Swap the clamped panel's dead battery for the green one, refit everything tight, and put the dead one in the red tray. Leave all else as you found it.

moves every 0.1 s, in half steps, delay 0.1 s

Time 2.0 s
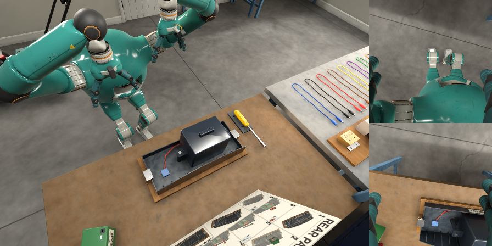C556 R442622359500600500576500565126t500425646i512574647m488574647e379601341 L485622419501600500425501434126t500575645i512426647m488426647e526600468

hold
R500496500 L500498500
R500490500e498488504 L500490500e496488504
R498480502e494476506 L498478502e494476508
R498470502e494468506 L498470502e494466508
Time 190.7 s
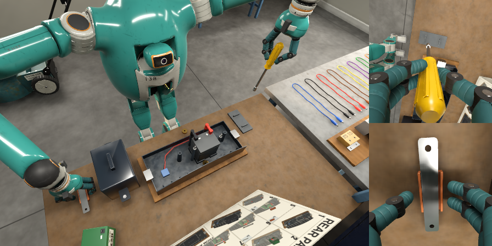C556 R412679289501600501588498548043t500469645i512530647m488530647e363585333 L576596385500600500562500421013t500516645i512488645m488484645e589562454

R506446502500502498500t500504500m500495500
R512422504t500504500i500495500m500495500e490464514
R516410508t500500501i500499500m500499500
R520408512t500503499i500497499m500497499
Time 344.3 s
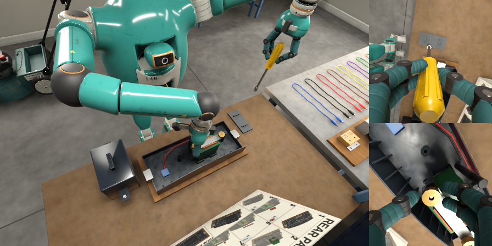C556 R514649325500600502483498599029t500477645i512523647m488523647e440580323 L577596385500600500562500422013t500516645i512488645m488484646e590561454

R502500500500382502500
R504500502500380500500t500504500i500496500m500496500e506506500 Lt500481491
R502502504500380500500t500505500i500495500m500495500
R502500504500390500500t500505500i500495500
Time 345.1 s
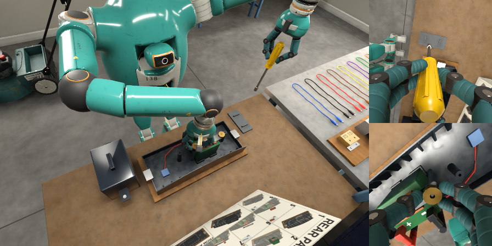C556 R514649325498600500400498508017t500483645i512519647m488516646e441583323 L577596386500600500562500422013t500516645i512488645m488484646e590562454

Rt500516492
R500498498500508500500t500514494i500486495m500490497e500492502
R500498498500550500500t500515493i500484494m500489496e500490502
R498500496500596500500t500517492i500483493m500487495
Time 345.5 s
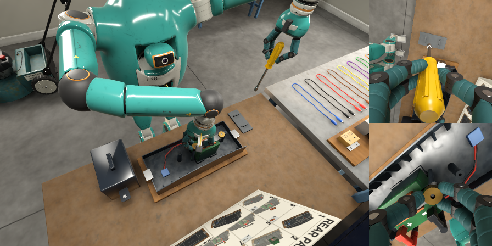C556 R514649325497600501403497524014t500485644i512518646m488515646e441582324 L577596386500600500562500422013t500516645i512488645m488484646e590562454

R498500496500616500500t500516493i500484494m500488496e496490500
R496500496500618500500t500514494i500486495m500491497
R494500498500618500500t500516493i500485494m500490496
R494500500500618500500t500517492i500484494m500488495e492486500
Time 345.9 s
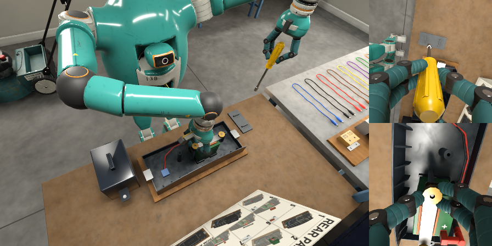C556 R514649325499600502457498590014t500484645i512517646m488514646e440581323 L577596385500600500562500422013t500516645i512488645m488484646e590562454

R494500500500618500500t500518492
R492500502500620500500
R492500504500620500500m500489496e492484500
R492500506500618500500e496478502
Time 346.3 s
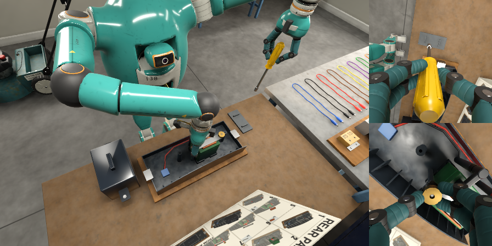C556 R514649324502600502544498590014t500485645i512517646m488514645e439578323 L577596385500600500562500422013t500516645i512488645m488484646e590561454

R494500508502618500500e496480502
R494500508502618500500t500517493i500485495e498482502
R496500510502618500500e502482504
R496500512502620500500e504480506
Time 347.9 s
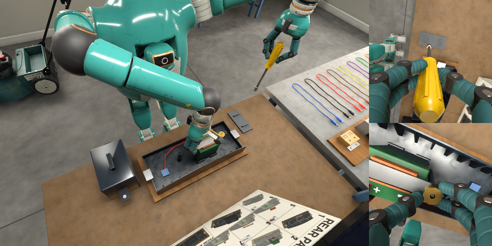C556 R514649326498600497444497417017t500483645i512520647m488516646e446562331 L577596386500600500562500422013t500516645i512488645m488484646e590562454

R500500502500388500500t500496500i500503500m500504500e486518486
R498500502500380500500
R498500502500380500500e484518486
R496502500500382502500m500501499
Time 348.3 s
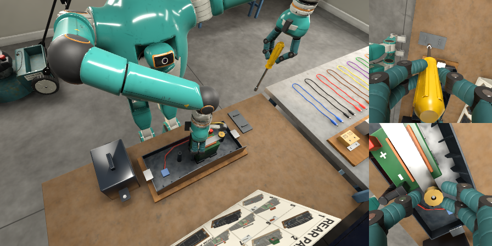C556 R514649326501600497527497404024t500480645i512522647m488520646e442566328 L577596385500600500562500422013t500516645i512488645m488484646e590562454

R496500498500380502500e486518488
R498500498502380500500
R498500498500382500500t500499500m500499500e490518490
R498502498500382500500t500498500m500500501
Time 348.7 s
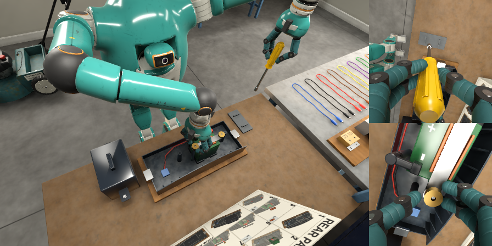C556 R513649326503600499587497451025t500479645i512523647m488521645e440570326 L577596385500600500562500422013t500516645i512488645m488484646e590561455

R500500498500382502500m500501501
R500500496500380502500e498518494
R500500498500380500500t500499500
R502500498500382500500m500501500e500516498
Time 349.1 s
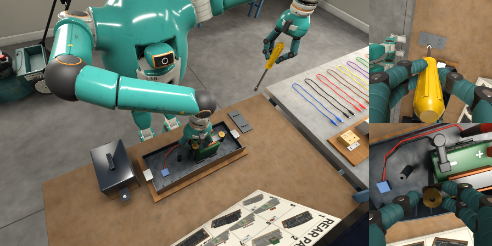C556 R513649325502600501588497548027t500477645i512523647m488521646e438575323 L577596385500600500562500422013t500516645i512488645m488484646e590562454

R502500496500380500500
R504498498500380500500
R502504500500382502500e508514500
R504500498498382500500
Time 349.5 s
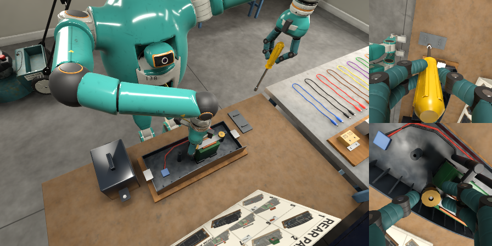C556 R513649325500600503518497598028t500477645i512523647m488522646e439579323 L577596385500600500562500422013t500516645i512488645m488484646e590561454

R504498500500380500500
R502500502500380502500e508508502
R502500502500380500500
R504500502500380500500t500503500i500495499m500497500
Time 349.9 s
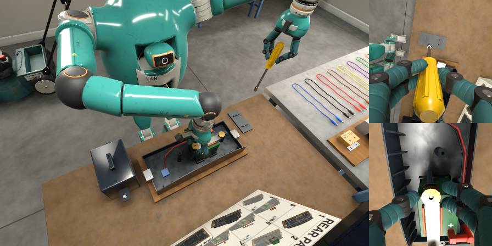C556 R514649325498600502434498575028t500477645i512523647m488522646e440581323 L577596385500600500562500422013t500516645i512488645m488484646e590561454

R502502502500382500500t500504500i500494499m500496500e506506502
R502500502500390500500m500496500
R500498502500430500500t500504500i500495500m500496500 Li500511495
R500502502500474500500t500499500i500500501m500501500
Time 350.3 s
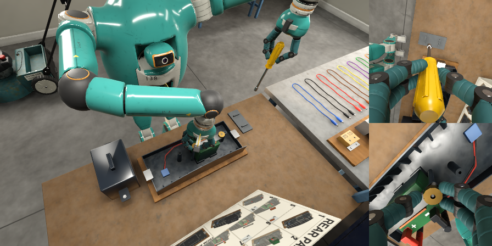C556 R514649325498600500401498513021t500481645i512519646m488519646e441582324 L577596385500600500562500422013t500516645i512488645m488484646e590561455

Rt500508497i500493498m500494498
Rt500519492i500485494m500486495
Rt500520491i500483493m500485494
R500500500500516500500t500520490i500481492m500485494
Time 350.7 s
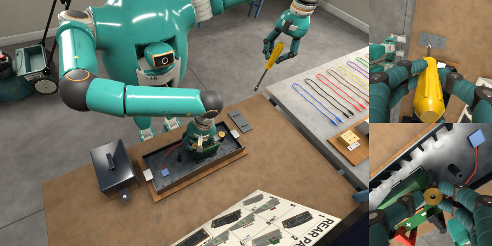C556 R514649325498600500400498508014t500485644i512517646m488515645e441583324 L577596385500600500562500422013t500516645i512488645m488484646e590561454

R498498498500560500500t500518491i500482493m500487495
R498498498500600500500t500519491i500481492m500487495e498490500
R498498498500616500500t500520491m500486495
R496498498500620500500t500522489i500480492m500484494e494488498
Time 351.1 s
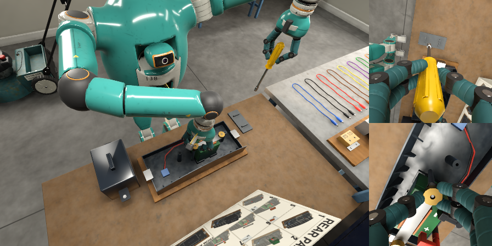C556 R514649325498600501425498566013t500485644i512516646m488514645e441582323 L577596385500600500562500422013t500516645i512488645m488484646e590561454

R496498500500620498500t500524488i500478491m500483493
R494500502500618500500t500525487i500479491e492486500
R494500502500618500500t500523488i500481491m500484493
R494500504500618500500t500522489i500482492m500485494
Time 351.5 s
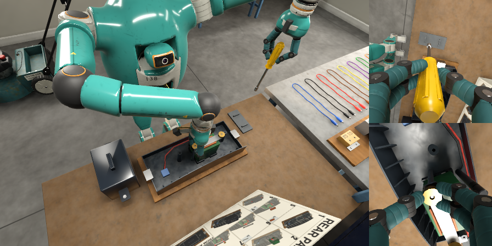C556 R514649324500600502505498600012t500485644i512515646m488514645e439579323 L577596385500600500562500422013t500516645i512488645m488484646e590561455

R494500504500620500500t500521490i500483493m500486494e494484500
R494500506500620500500
R496500506500618500500i500484493e498480502
R496500508502618500500t500520491m500486495
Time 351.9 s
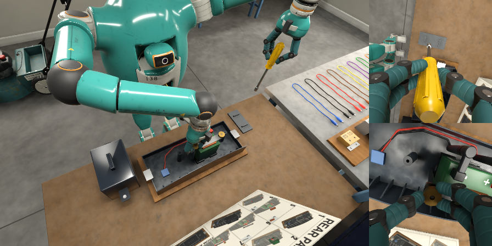C556 R513649324502600501581498558012t500485644i512515646m488514645e438576324 L577596385500600500562500422013t500516645i512488645m488484646e590562454

R498498508502618500500e500480506
R498500508500618500500e504478508
R500500508500620500500t500519491i500485494m500486494e506478508
R500500508500618500500t500518491e508480508
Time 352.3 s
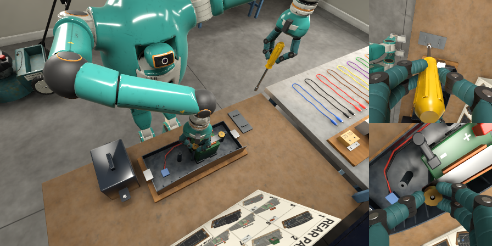C556 R513649325502600499596497472012t500485644i512515646m488515646e439572325 L577596385500600500562500422013t500516645i512488645m488484646e590562454

R502500508500618500500t500517492m500487495e510480510
R504500508500618498500i500486494e512480512
R504500506500618498500e514480514
R504500506500618500500
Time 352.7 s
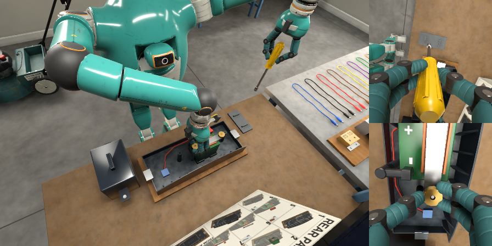C556 R513649326501600497538497408013t500485644i512516646m488515646e442567327 L577596385500600500562500422013t500516645i512488645m488484646e590561454

R504500504500618500500t500516493
R504500502500620498500t500511496i500490497m500491497e516480514
R504500502500620498500t500502499i500498499m500498499
R504500500500588500500t500499500i500501500m500501500
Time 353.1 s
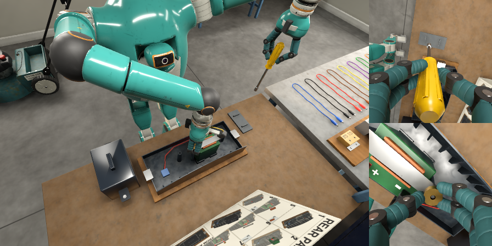C556 R514649326499600497452497413014t500485644i512516647m488515646e445563330 L577596385500600500562500422013t500516645i512488645m488484646e590562454

R502500502500500500500t500498500i500502500m500502500e502498502
R498500502500418500500t500497500i500503500m500503500e490508492
R498500502500386500500t500496500i500503500m500503500
R498500500500382500500t500497500i500502499m500503500
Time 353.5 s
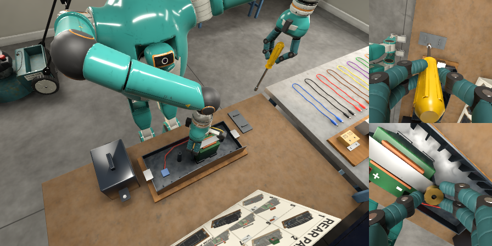C556 R514649326500600497486497401021t500482644i512521647m488519646e444565329 L577596385500600500562500422013t500516645i512488645m488484646e590562454

R498500500500380500500i500501499e486518486
R498500500500380502500
R498500500500382500500e488518490
R496500498500382500500
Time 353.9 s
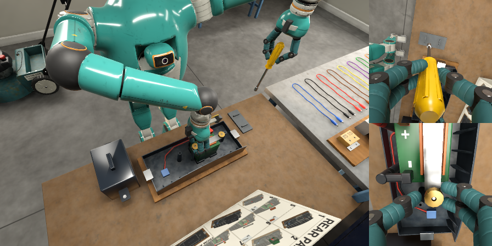C556 R513649326502600498569497428024t500480644i512521646m488521646e440569326 L577596385500600500562500422013t500516645i512488645m488484646e590562454

R496500496500382502500
R498502496500380502500e494520490
R500500498500380500500
R502500498500380500500t500499500e498516494
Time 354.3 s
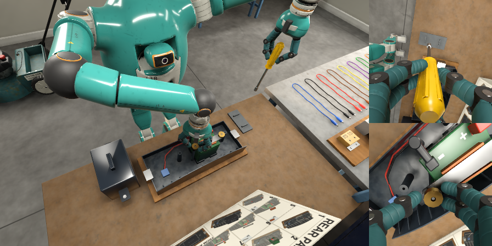C556 R513649326503600500599497510024t500480644i512522646m488521646e438574324 L577597385500600500562500422013t500516645i512488645m488484646e590562454

R500500496500382502500t500498500m500501500
R502500498500382502500t500497501
R502502498500382500500i500501500e504516498
R502500498500382500500
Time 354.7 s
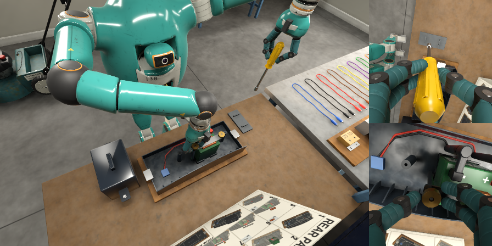C556 R513649325502600502555498583027t500478645i512522646m488522646e438578323 L577596385500600500562500422013t500516645i512488645m488484646e590562454

R502500498500380500500i500501501
R504500500500380500500m500501500e508512502
R504500500500382500500
R504500500498380502500t500499500
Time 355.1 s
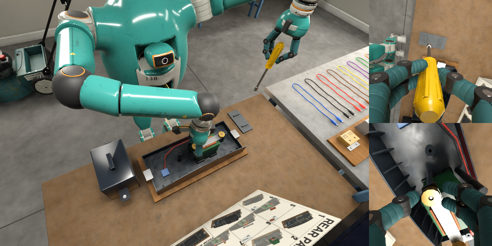C556 R514649325500600502469498595028t500477645i512523647m488522646e440581323 L577596385500600500562500422013t500516645i512488645m488484646e590561455

R502502502500380502500e508508502
R502500502500382500500t500504500i500494499m500496500
R502500502500382500500i500494499
R502500504500396500500i500495500m500496500e504504500
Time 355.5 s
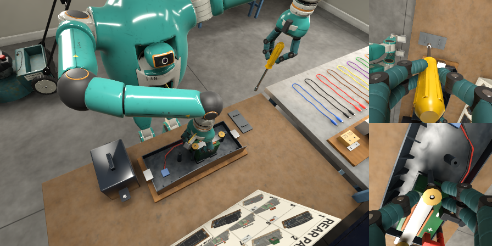C556 R514649325498600501406498534023t500479645i512519646m488520646e441583323 L577596385500600500562500422013t500516645i512488645m488484646e590561454

R500500502500440500500t500504500i500496500m500496500
Rt500501500i500499500m500499500
Rt500511496i500491497m500492498
Rt500520490i500483493m500485494
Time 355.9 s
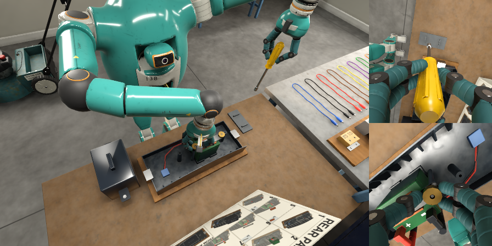C556 R514649325498600500400498508018t500483645i512518647m488517646e441583323 L577596385500600500562500422013t500516645i512488645m488484646e590562454

Rt500515494i500487495m500489496
Rt500515493i500485494m500490495
Rt500516493i500484494m500489496
R500498498500518500500t500517493i500483494m500488496
R500498496500564500500t500518492
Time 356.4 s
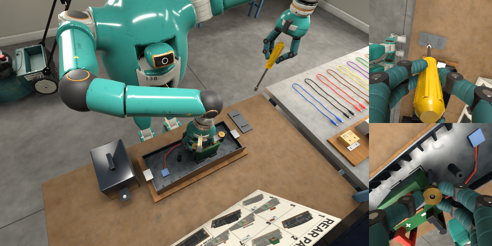C556 R514650325498600500401498510014t500485644i512517646m488514645e441583323 L577596385500600500562500422013t500516645i512488645m488484646e590562454

R500498494500602500500t500520490i500481492m500486494e498492500
R498498494500618500500t500522489i500479491m500485493
R496498496498620500500t500523488i500478491m500483493
R494498496498620500500t500523489i500479491m500485494e490486500
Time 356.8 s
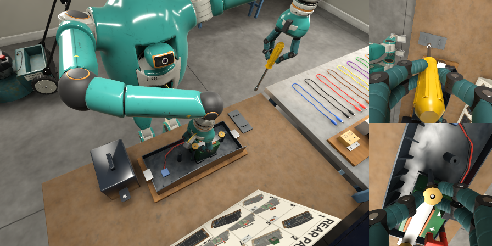C556 R514650325498600502434497575013t500485644i512517646m488514645e441582323 L577596386500600500562500422013t500516645i512488645m488484646e590562454

R494498498500620500500t500522489
R492498500500620500500e490484500
R492500502500620500500t500521490i500481492m500487494e490482498
R492500504500620500500e492482500
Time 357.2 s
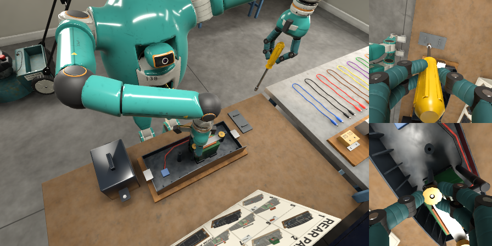C556 R514650324501600502518498598013t500485644i512517646m488513645e439579323 L577596385500600500562500422013t500516645i512488645m488484646e590562454

R492498506500620500500t500520491m500488495e492484500
R492498506500618500500t500519491i500482493e494482502
R494500508502618500500e498482504
R496500510502618500500e500480506
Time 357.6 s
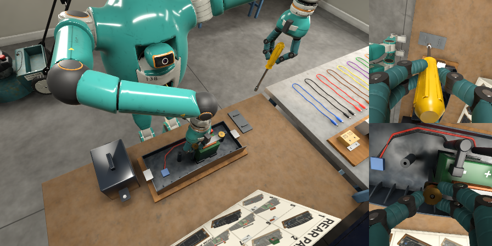C556 R513650324502600500588498547013t500485644i512517646m488513645e438575324 L577596385500600500562500422013t500516645i512488645m488484646e590562454

R496500510500618500500m500489495e502480506
R498500512500620500500e506480506
R500498510502620500500e508480508
R502498510502618498500e510480510
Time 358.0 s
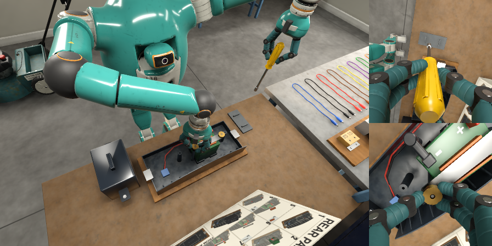C556 R513650325502600498592497460013t500485644i512517646m488514645e439571325 L577596385500600500562500422013t500516645i512488645m488484646e590562454

R504500510500618498500e514480512
R506500508500620500500e516480514
R508498506500620500500e518482514
R508498504500620498500e518482514
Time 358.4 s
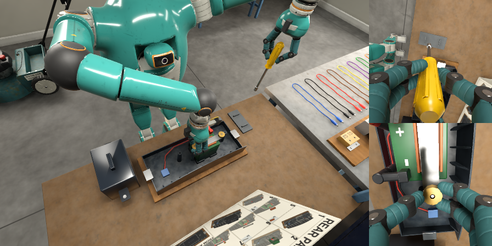C556 R513650325500600497526497403013t500485644i512517646m488513645e442567328 L577596385500600500562500422013t500516645i512488645m488484646e590562454

R508500502500618498500t500511495i500489496m500493497e516482516
R508498500500618498500t500502500i500498500m500499500e518482516
R506498500500582500500t500499500i500501500m500501500
R504496500500492500500t500498500i500502500m500502500
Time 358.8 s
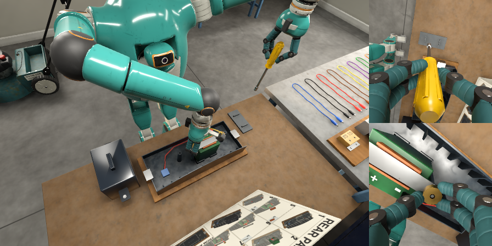C556 R514650326499600498443497418015t500484645i512518647m488515646e445563330 L577596386500600500562500422013t500516645i512488645m488484646e590562454

R502496500500414500500t500497499i500503499m500503499
R500498502500384500500t500497499i500503499e486514488
R498500502500380500500m500502500
R498500502500380500500i500502500e486516488
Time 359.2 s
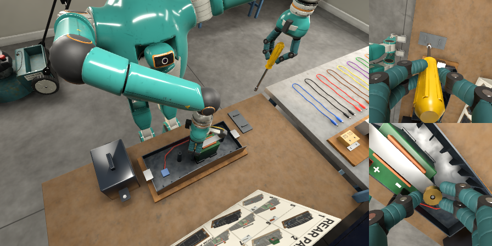C556 R514649326500600497500497400022t500481644i512521646m488518645e442567328 L577596385500600500562500422013t500516645i512488645m488484646e590562454

R498500500500382500500
R498500498500382500500
R496500498500380502500e488518490
R498500500500380502500
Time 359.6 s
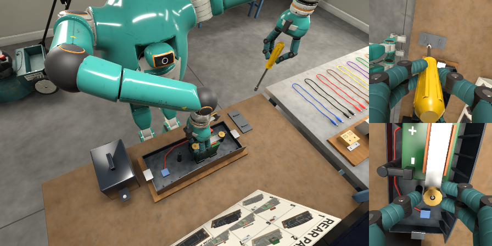C556 R513649326502600498578497438024t500480644i512522646m488519646e439571325 L577596385500600500562500422013t500516645i512488645m488484646e590562454

R500500498500380500500t500499501m500501500e492516492
R500502496500382500500
R500500496500382500500
R500498496500380502500t500499500m500501500e500516496
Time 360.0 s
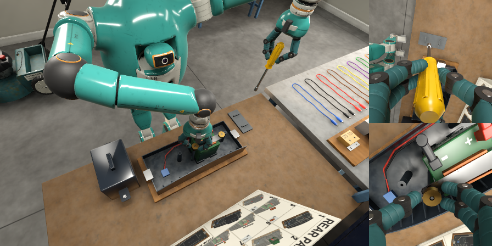C556 R513649325503600500597497522025t500479645i512522646m488520646e438575323 L577596385500600500562500422013t500516645i512488645m488484646e590562454

R500500498500380502500t500498501m500502501
R502500498500380500500e504514500
R502500498500380500500
R504500500500380500500
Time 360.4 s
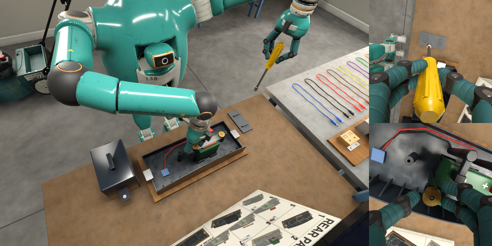C556 R513649324501600502543497590028t500477645i512522646m488522647e438578323 L577596385500600500562500422013t500516645i512488645m488484646e590561455

R504504500500380502500e510512500
R504500500500382500500
R504498500500382500500
R502498502498380500500e506506502
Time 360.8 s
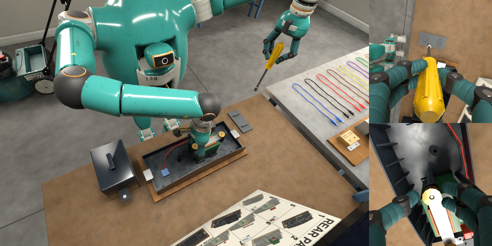C556 R514649325499600503456497590028t500477646i512522646m488522647e440582323 L577596385500600500562500422013t500516645i512488645m488484646e590562454

R502500502498382500500t500505500i500496501m500495500
R502500504500380500500
R502502502500400502500t500505500i500496500m500495500e504504502
R500500502500446500500t500502499m500498499
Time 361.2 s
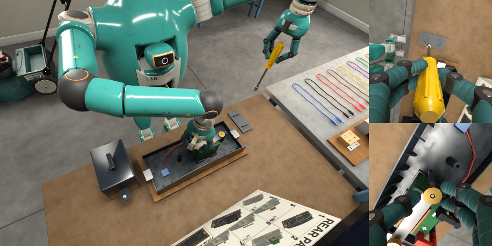C556 R514649325498600500403498523021t500481646i512519647m488518647e441583323 L577596385500600500562500422013t500516645i512488645m488484646e590562454

R500498500500484500500t500512496i500490497m500491497
Rt500521490i500483493m500483493
Rt500523489i500481492m500482492
R500500500500518500500t500517492i500486495m500486495
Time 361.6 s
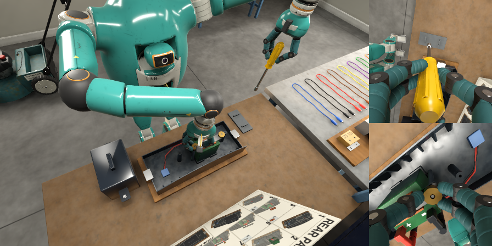C556 R514649325497600500400497508013t500485644i512516646m488515646e441583323 L577596385500600500562500422013t500516645i512488645m488484646e590562454

R500498498500560500500t500515494i500488496m500488496
R498498498500594498500t500514494m500489496
R498498498500608498500m500489496e496490500
R498500498500610500500t500515493i500487495m500488495
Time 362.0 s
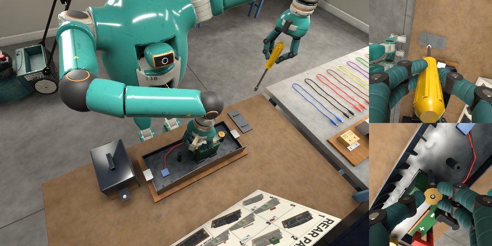C556 R514649325498600501417498556013t500485644i512516646m488515646e441582323 L577596385500600500562500422013t500516645i512488645m488484646e590561454

R498500498500610500500t500517492m500487495e496488500
R496500500500610500500t500518492i500486495m500486495
R496500500500610500500m500487495
R496498502500610500500t500517492i500487495e492486500
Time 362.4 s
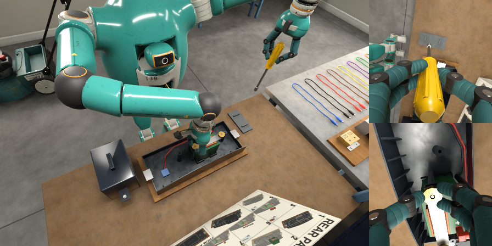C556 R514649324500600502485498599013t500485644i512516646m488514646e440581323 L577596385500600500562500422013t500516645i512488645m488484646e590562454

R496498502500612500500
R496500504500610500500t500516493i500488496m500488496e494484500
R496500504500610498500
R498500506500610498500e496482502
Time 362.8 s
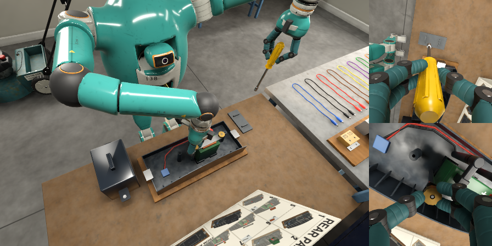C556 R513649324502600501563498578013t500485644i512516646m488515646e438577323 L577596385500600500562500422013t500516645i512488645m488484646e590562454

R498500506500612500500
R498500506502610500500t500514494i500489496m500489496
R500500506502610500500e504482506
R500500506500610500500i500490496m500490496
